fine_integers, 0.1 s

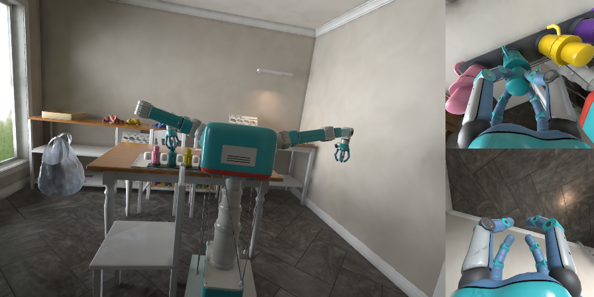R 306 -802 193, -1 1 -100, 95 -32 -1, 31, tips 0 -22 123, 22 0 123, 0 22 123, -22 0 123. L 280 441 157, -3 -19 -98, 56 -81 14, 31, tips 0 19 122, 23 0 122, 0 -25 122, -21 0 122. Base. Camera -1401 133 509, 98 -3 -19, -1 -99 12
30556,-80223,19310,-25435,-18233,46,3109,0,-2227,12290,2175,0,12291,0,2222,12315,-2221,0,12294,27952,44054,15715,28326,8697,-1226,3141,0,1936,12197,2315,0,12170,0,-2545,12201,-2144,0,12214,0,0,0

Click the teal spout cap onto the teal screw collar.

30582,-80234,19291,-25436,-18234,39,3111,0,-2228,12289,2180,0,12287,0,2151,12310,-2154,0,12281,27946,44182,15198,28329,8703,-1220,1658,0,-764,10397,-1585,-300,9269,0,1651,9102,1856,-300,9114,7,0,0
